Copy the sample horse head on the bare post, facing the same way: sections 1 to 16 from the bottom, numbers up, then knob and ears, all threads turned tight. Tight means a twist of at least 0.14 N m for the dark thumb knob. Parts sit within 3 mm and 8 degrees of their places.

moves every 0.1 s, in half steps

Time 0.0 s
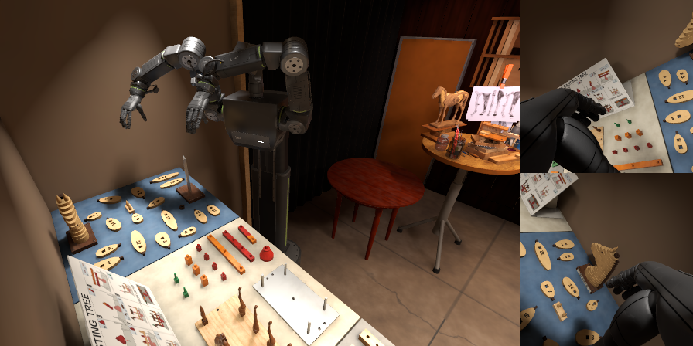C531 R362604540500600500456500410081t513490603i518589604m503590605r489590602l476588586e434535539 L443588484500600500544500590081t513510603i518411604m503410605r489410602l476412586e528533495

R503498501 L503498501
L504500500500502500500
L508504492504508500500
L515510480508518499500e524526448
L527518462513530501500e543550414
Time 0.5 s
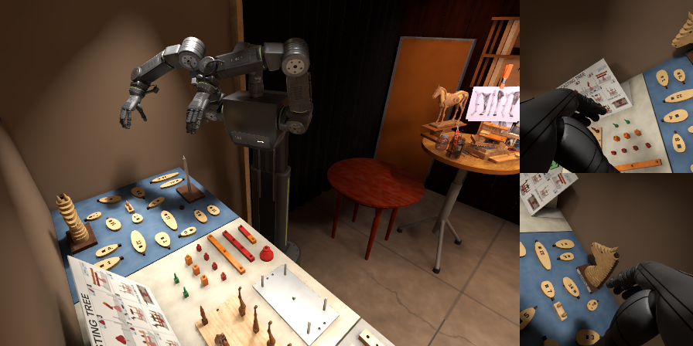C531 R362604540500600500456500410081t513490603i518589604m503590605r489590602l476588586e434535539 L443588484500600502547498588081t513510603i518411604m503410605r489410602l476412586e530535493

R504498500 L542530441518542501500e565578383
L556546417518550505500e586610367
L573564397515554509500e607642364
L593582382510552513500e627668380
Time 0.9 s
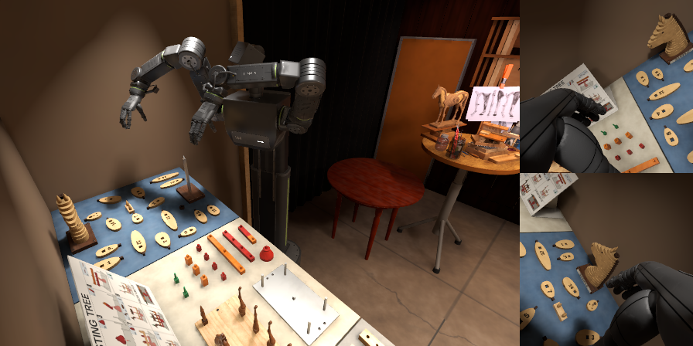C531 R362604540500600500456500410081t513490603i518589604m503590605r489590602l476588586e434535539 L451595472500599511568492573081t513510603i518411604m503410605r489410602l476412586e542550473

L613600373504544514500e641684409
L631616374496536511500e648684445
L642624384488528507500e647672482
L644624401483520501500e636644513
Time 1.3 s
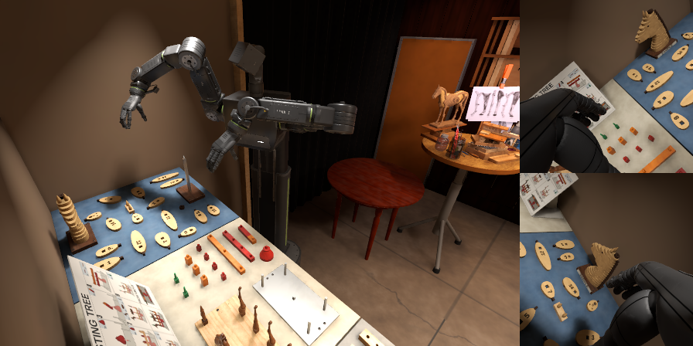C531 R362604540500600500456500410081t513490603i518589604m503590605r489590602l476588586e434534539 L470612452496599511584497555081t513510603i518411604m503410605r489410602l476412586e566579461

L636612422481514495500e618616532
L616590446482508493500e593584538
L585562465486504493500
L549534483
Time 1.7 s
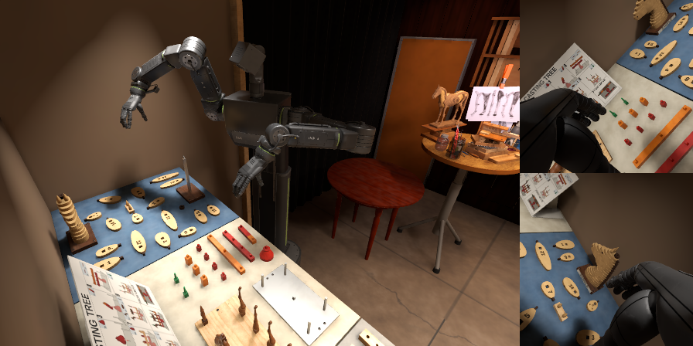C531 R362604540500600500456500410081t513490603i518589604m503590605r489590602l476588586e434534539 L490628440498600502587501549081t513510603i518411604m503410605r489410602l476412586e584595467

L522514495496502495500
L506504499
hold
hold
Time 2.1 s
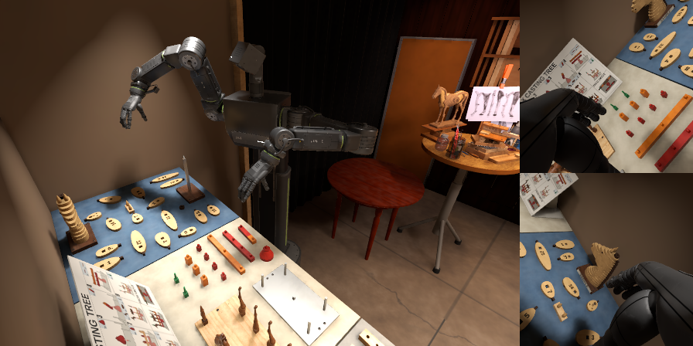C531 R362604540500600500456500410081t513490603i518589604m503590605r489590602l476588586e434535539 L493631439500600500587500549081t513510603i518411604m503410605r489410602l476412586e586596468

hold
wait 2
L500498504
L498496505
hold
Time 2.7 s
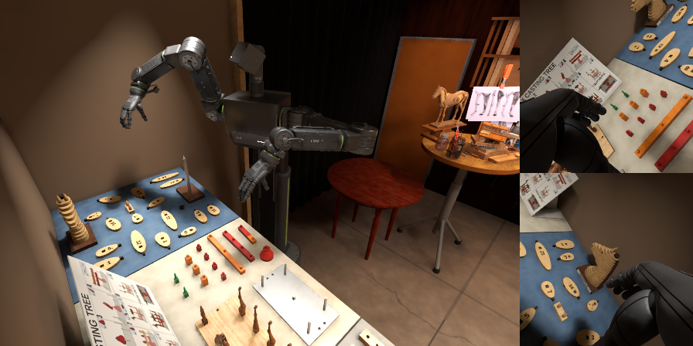C531 R362604540500600500456500410081t513490603i518589604m503590605r489590602l476588586e434534539 L493630439500600500587500549081t513510603i518411604m503410605r489410602l476412586e585596468

L500498504
hold
hold
R480500489497518497500t500503501i500497501m500497500r500497500l500498501e495500504
R457500475495540493500t500504501i500498501m500499500r500495500l500497502e491498508
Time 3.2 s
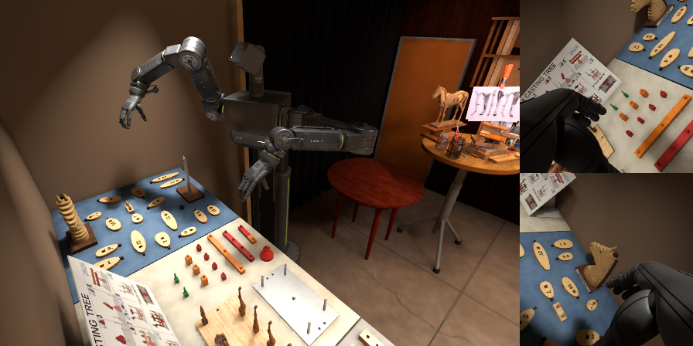C531 R361604539501600500453500412081t513491604i518588605m503588605r489588602l476587586e434534539 L493630440500600500587500549081t513510603i518411604m503410605r489410602l476412586e585596468

R426500456492566491500t500517504i500491503m500495501e482498510
R406500443489584490500t500503501i500498501m500499500e476502506
R393498433484596489500t500513502i500493501m500495500e468510496
R388498428483602490500t500494499i500504499m500499500e463520481
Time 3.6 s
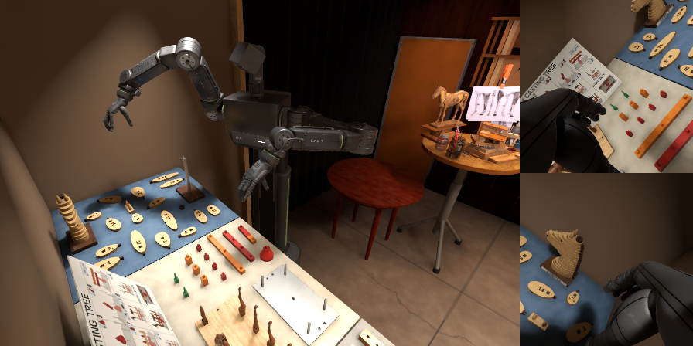C531 R346604529507600493419501442067t513502606i518579607m503585605r489585602l476585588e430535541 L493630440500600500587500549081t513510603i518411604m503410605r489410602l476412586e585597468

R390498428482604493500t500504501i500501500m500499500e460532463
R391498429481602497500t500514500i500496500m500496500e461548445
R395498432481598502500t500497499i500504499m500500499e460562432
R400500434480594504500t500503500i499500500m500498500e459578424
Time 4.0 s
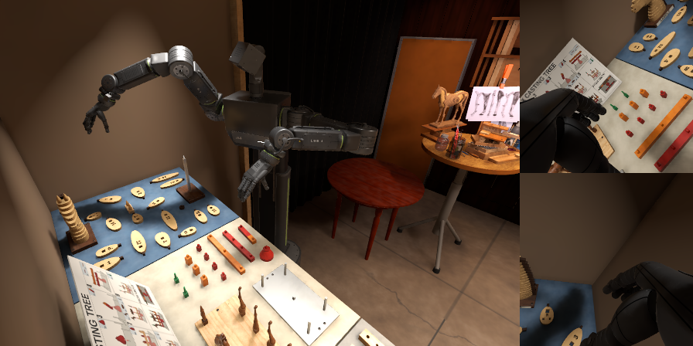C531 R329604517503598481400502494064t512505606i518582606m503583605r489585602l476585588e424541533 L493630439500600500587500549081t513510603i518411604m503410605r489410602l476412586e585596468

R408508437481588506500t500485498i500506499m500503500e457586425
R416526442483580507500m500502500e452592434
R428564450486570508500e449594443
R441602460490558507500t500497499e453604446
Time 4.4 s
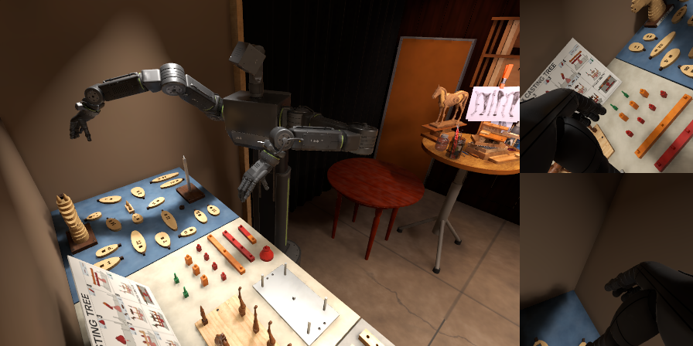C531 R315609508490596474407501537077t512494605i517584606m503585605r489585602l476585588e416555522 L493630439500600500587500549081t513510603i518411604m503410605r489410602l476412586e586596468

R460614474492540506500e464598452
R477604486495524504500
R491568495
hold
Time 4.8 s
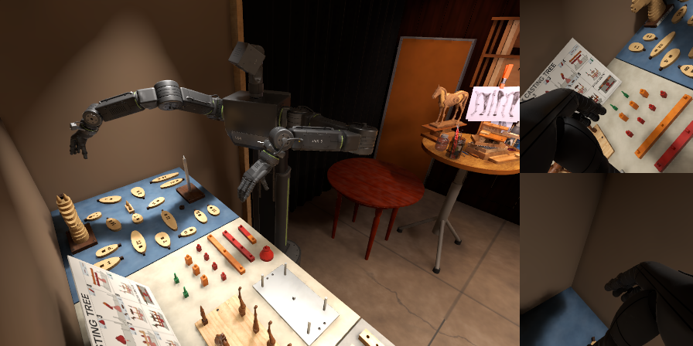C531 R310625505485595473413500550078t512494604i518584606m503585605r489585602l476585588e412568516 L493630439500600500587500549081t513510603i518411604m503410605r489410602l476412586e586596468

R502510504
hold
L501498502
hold
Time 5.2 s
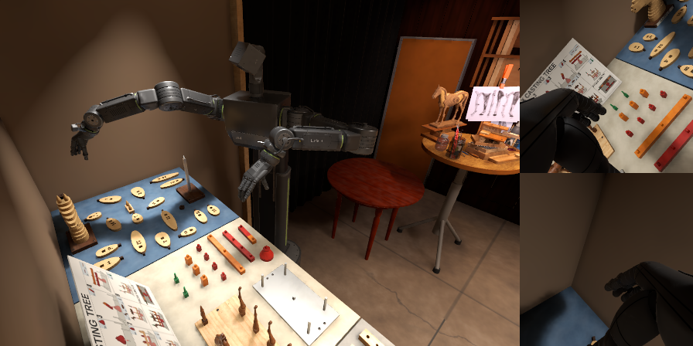C531 R311626505484595473413500550078t512494604i518584606m503585605r489585602l476585588e411569516 L493630440500600500587500549081t513510603i518411604m503410605r489410602l476412586e586596468

hold
hold
R502496506
hold
hold
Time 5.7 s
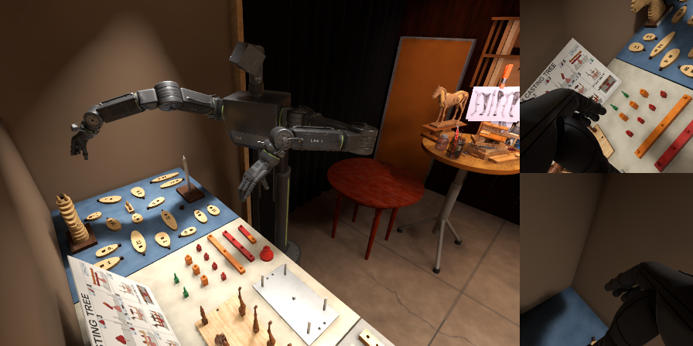C531 R311625505484595473413500550078t512494604i518584606m503585605r489585602l476585588e412569516 L493630439500600500587500549081t513510603i518411604m503410605r489410602l476412586e586596468

hold
hold
R501494502 L501494502
R501482502e497486499 L501480502e497482499
R501464502e497468499 L502462504e497464499
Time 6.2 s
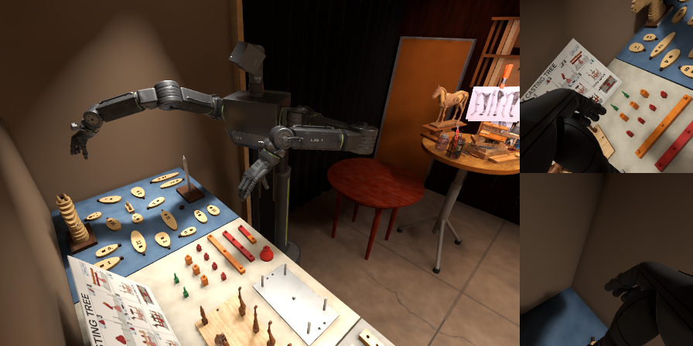C531 R311624505484595473413500550078t512494604i518584606m503585605r489585602l476585588e412568516 L493629439500600500587500549081t513510603i518411604m503410605r489410602l476412586e586596468

R502450504e497452499 L500450504e497450499
R502448504e497452499 L500450504e497448499
R502460504e497464499 L501460502e497460497
L501476502
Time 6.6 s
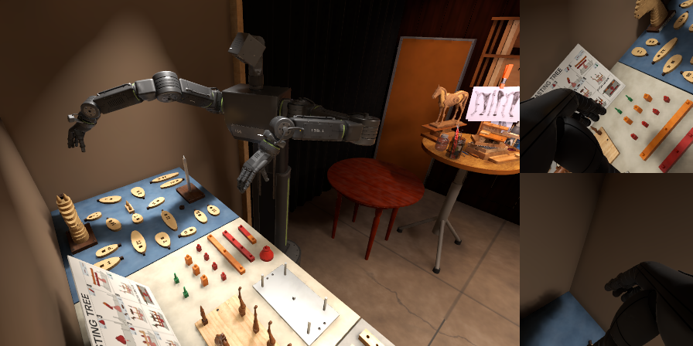C531 R311616505484595473413500550078t512494604i518584606m503585605r489585602l476585588e412560516 L493621440500600500587500549081t513510603i518411604m503410605r489410602l476412586e586588468

hold
hold
hold
hold
hold
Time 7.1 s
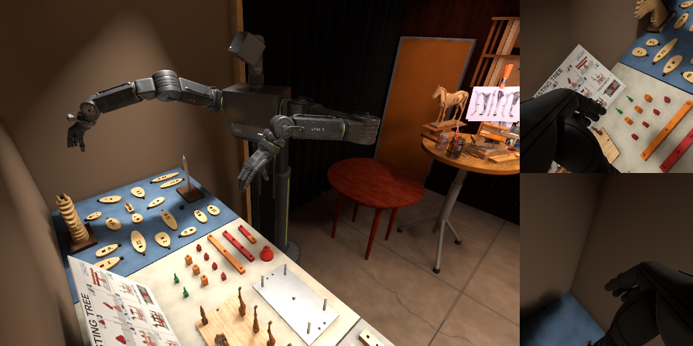C531 R311616505484595473413500550078t512494604i518584606m503585605r489585602l476585588e412559516 L493621439500600500587500549081t513510603i518411604m503410605r489410602l476412586e586587468

B501507499
B504520498
R504496500 B508535497
B511545497
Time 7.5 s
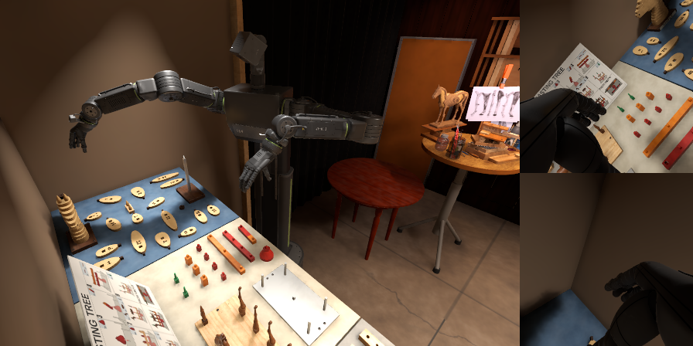C531 R315617503485595473414501550078t512494604i518584606m503585605r489585602l476585588e417559512 L496620436501600499588500548081t513510603i518411604m503410605r489410602l476412586e591587463

B511548496
B510544496
L497496508500500500500 B507533497
L488494514 B504518499
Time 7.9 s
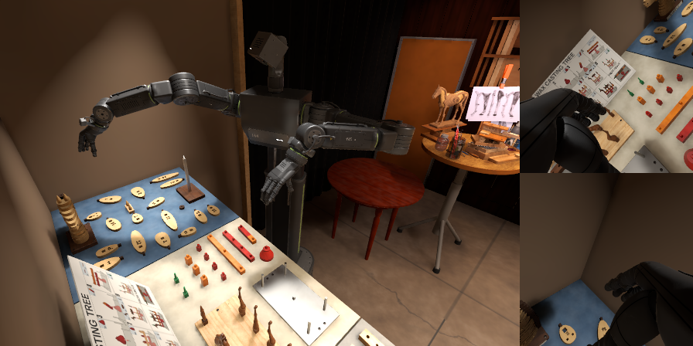C531 R331615490483595474414499551078t512494604i518584606m503585605r489585602l476585588e431559501 L513621422499600500588500547081t513510603i518411604m503410605r489410602l476412586e604587451

B504511499
B509518498
B517532496
B522542495
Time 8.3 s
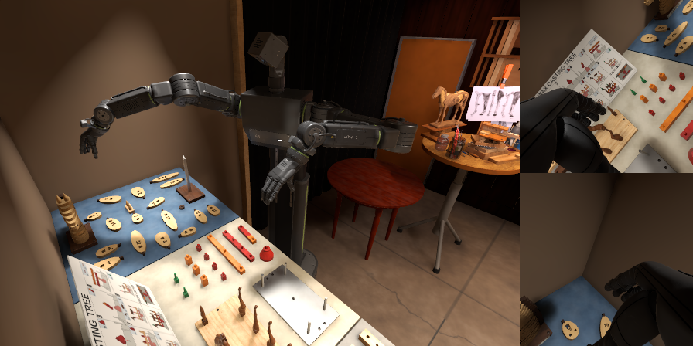C531 R332617489485595473415501552078t512494604i518584606m503585605r489585602l476585588e436559495 L513620419501600499588500547081t513510603i518411604m503410605r489410602l476412586e609587443

B523545495
B520539496
B513526498
B507512499
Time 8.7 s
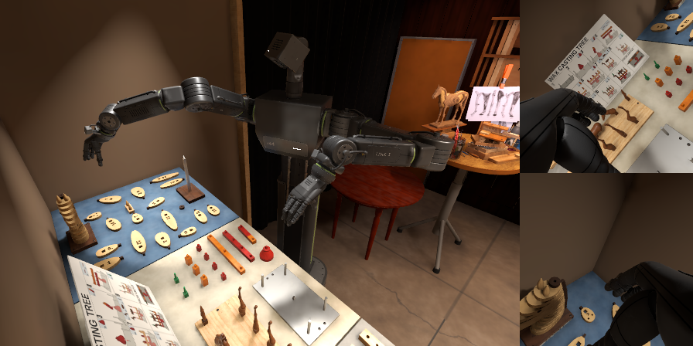C531 R346615471483595475415499553078t512494604i518584606m503585605r489585602l476585588e445559481 L526622400499600501589500546081t513510603i518411604m503410605r489410602l476412586e618587428

B509510498
B518519497
B529531496
B535537496
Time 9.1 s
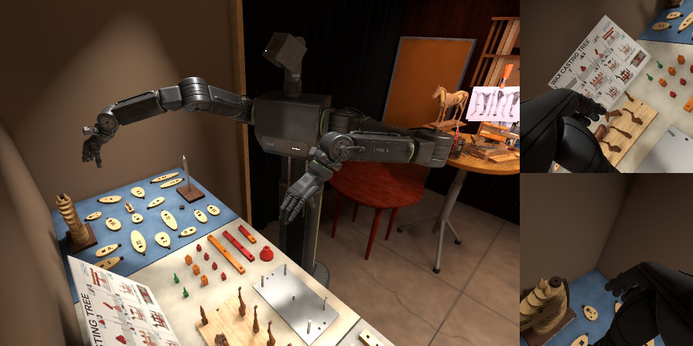C531 R345617469484595473416501554078t512494604i518584606m503585605r489585602l476585588e448560472 L525619396501600499589500545081t513510603i518411604m503410605r489410602l476412586e620587418

B535538495
B530532496
B520521497
B510509498
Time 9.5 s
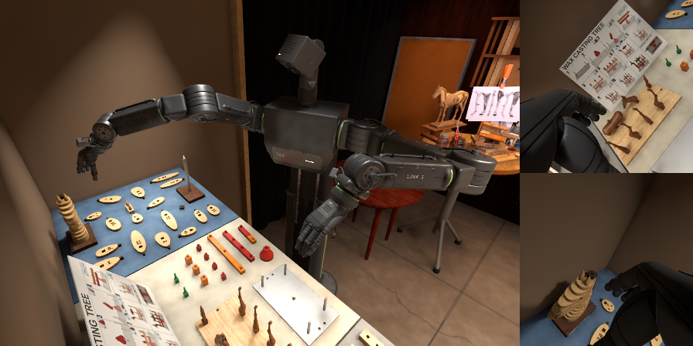C531 R353616448483595475416499554078t512494604i518584606m503585605r489585602l476585588e453559457 L532622374500600501590500544081t513510603i518411604m503410605r489410602l476412586e625587400

B509507498
B519514498
B532523497
B540528496
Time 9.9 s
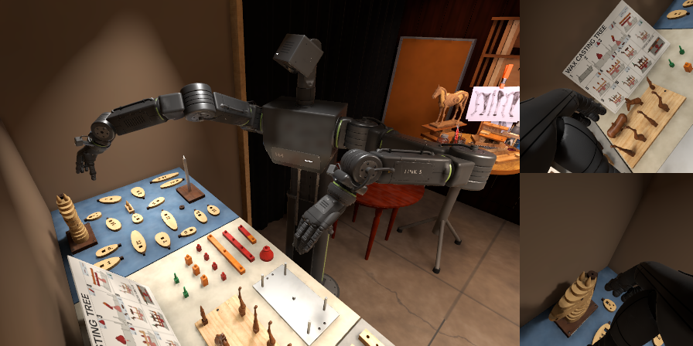C531 R352616447483595473417501555078t512494604i518584606m503585605r489585602l476585588e454560448 L530619370500600499590500544081t513510603i518411604m503410605r489410602l476412586e625587390

B543530495
B540528495
B532523496
B519514498
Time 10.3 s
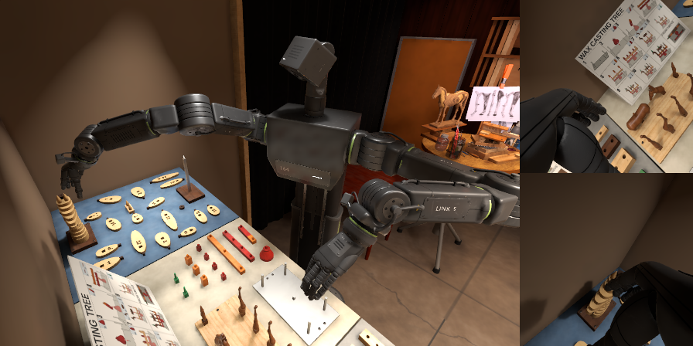C531 R354616424482595475417499556078t512494604i518584606m503585605r489585602l476585588e456559430 L531622345500600501590500543081t513510603i518411604m503410605r489410602l476412586e626587370

hold
hold
hold
hold
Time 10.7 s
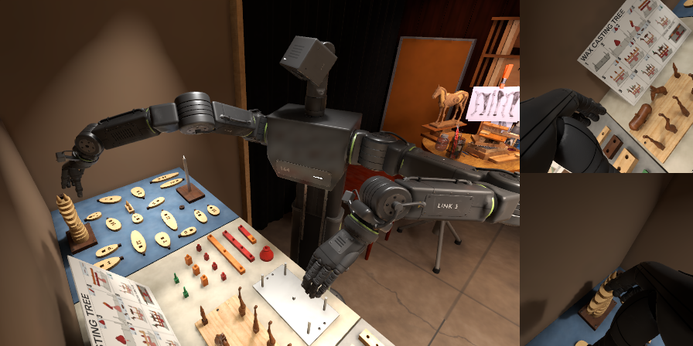C531 R355615425482595474417500556078t512494604i518584606m503585605r489585602l476585588e456559428 L532620347500600500591500542081t513510603i518411604m503410605r489410602l476412586e626587368

hold
hold
hold
hold
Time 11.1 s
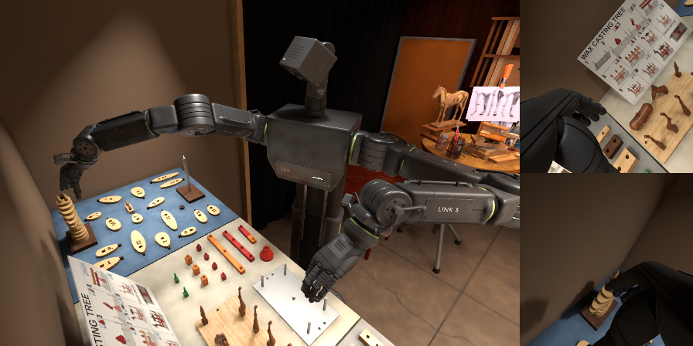C531 R355616423483595475417500556078t512494604i518584606m503585605r489585602l476585588e456559427 L531621345500600500591500542081t513510603i518411604m503410605r489410602l476412586e626587368

hold
hold
hold
R513500520e505482507
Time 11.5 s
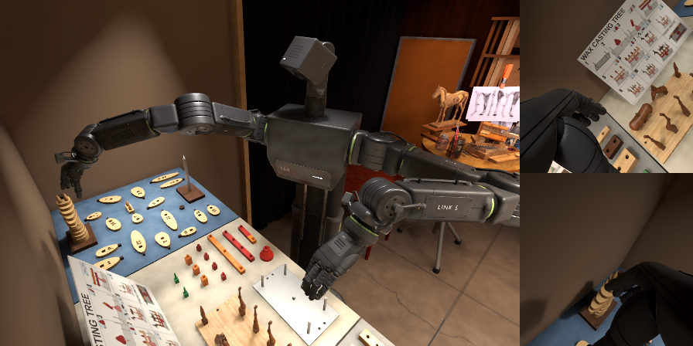C531 R355616424483595474417500556078t512494604i518584606m503585605r489585602l476585588e456559428 L531621346500600500591500542081t513510603i518411604m503410605r489410602l476412586e626587368

R526498539e513460516
R528498540
hold
hold
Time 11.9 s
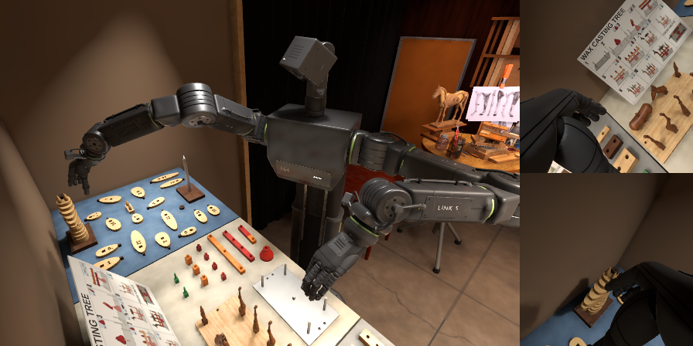C531 R358616429482595474417500556078t512494604i518584606m503585605r489585602l476585588e458554430 L532621346500600500591500542081t513510603i518411604m503410605r489410602l476412586e626587368

hold
hold
hold
R501498506
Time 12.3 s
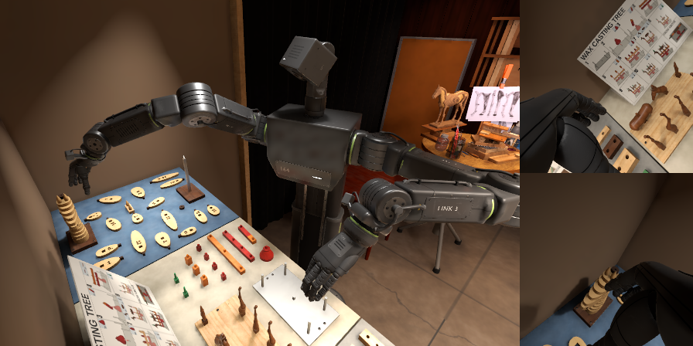C531 R358616429483595474417500556078t512494604i518584606m503585605r489585602l476585588e458554430 L531621345500600500591500542081t513510603i518411604m503410605r489410602l476412586e626587368

R500496511
R495494518504502500500
R490492528509502501500
R484490539514504503500e490522491
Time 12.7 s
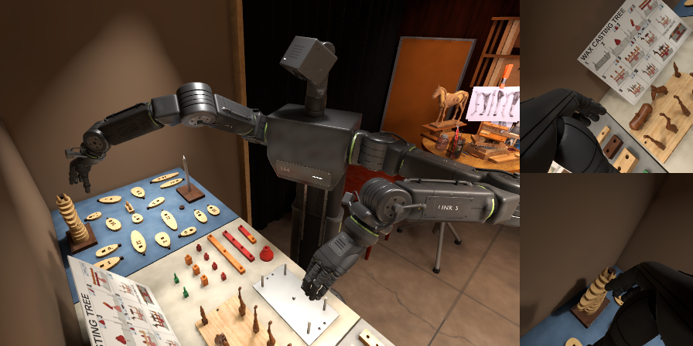C531 R357615431482596476418499557078t512494604i518584606m503585605r489585602l476585588e457554430 L532621346500600500591500542081t513510603i518411604m503410605r489410602l476412586e626587368

R479484553517504504500e489528490
R475478563521504504500e486534488
R472472571526504504500e480542489
R472464577531504506500e482544488
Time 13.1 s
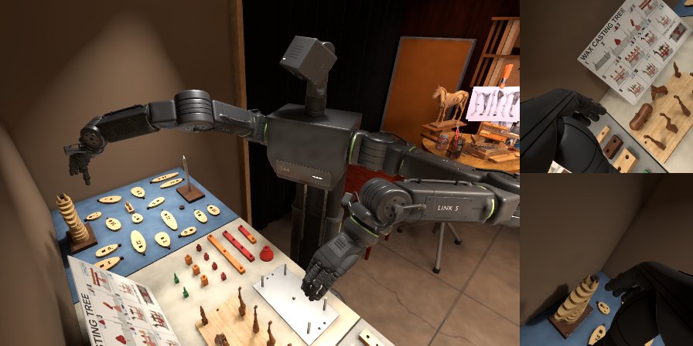C531 R353612440480597487419491558078t512494604i518584606m503585605r489585602l476585588e455558429 L531621346500600500591500542081t513510603i518411604m503410605r489410602l476412586e626587368

R471454580535504506500e481554486
R474442581540504507500e481558486
R478432575544502507500e479562487
R481420567549500507500e480566489
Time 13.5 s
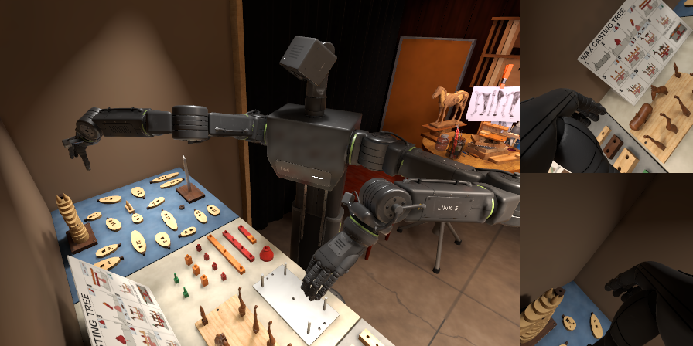C531 R348604454477597508420476556078t512494604i518584606m503585605r489585602l476585588e452566427 L531621346500600500591500542081t513510603i518411604m503410605r489410602l476412586e626587368

R486412554555498507500e480574489
R492404536561496506500e483578490
R499400513565494505500e485586491
R507400486571492502500e484590494
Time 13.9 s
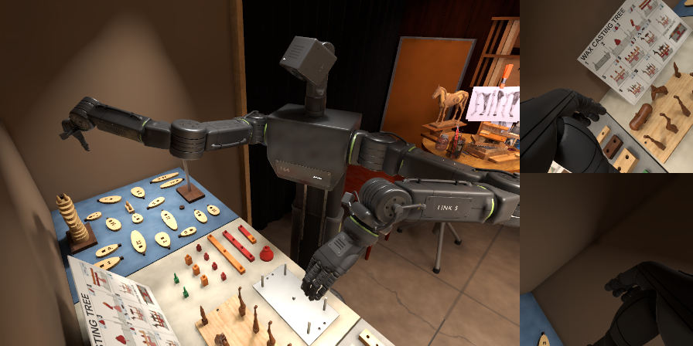C531 R346589462473589538421457544078t512494604i518584606m503585605r489585602l476585588e449577425 L531621346500600500591500542081t513510603i518411604m503410605r489410602l476412586e626587368

R516404456576488500500e489598496
R525418426582486497500e491602499 Le497498499
R535436395588484492500e497608503
R542458371594486490500e497610512
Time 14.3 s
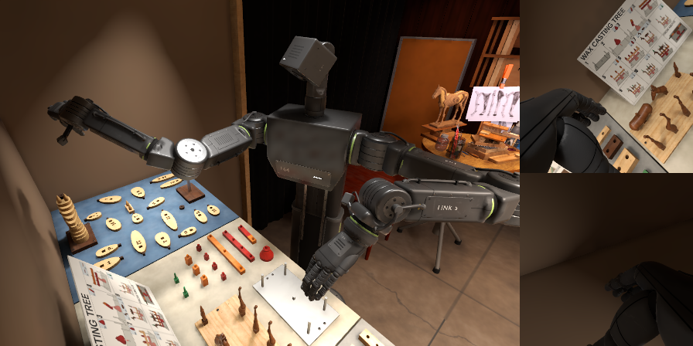C531 R349573453470565570418445516078t512494604i518584606m503585605r489585602l476585588e448593425 L531621346500600500591500542081t513510603i518411604m503410605r489410602l476412586e626587368

R549482357597486488500e494604516
R549502361601490487500e489602531
R543512383607496486500e476594545
R529514416613506488500e456582569
